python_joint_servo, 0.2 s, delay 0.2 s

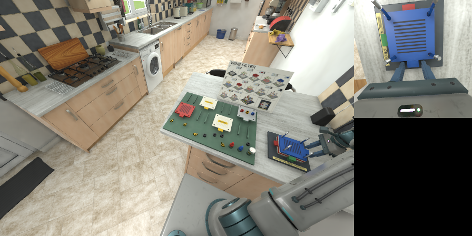R joints 41 48 2 73 7 65 -132, 548 -355 65, 1 19 -98, 100 -1 0, 44. Torso joints 582. Base. Camera -5 182 670, 59 27 -76, 42 -91 0
arm.servo_j([0.708, 0.845, 0.043, 1.277, 0.130, 1.137, -2.296])
arm.gripper.move(0.044)
torso.move(0.582)
base.move(0.000, 0.000, 0.000)

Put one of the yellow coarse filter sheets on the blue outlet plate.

arm.servo_j([0.682, 0.712, 0.038, 1.305, 0.144, 1.223, -2.185])
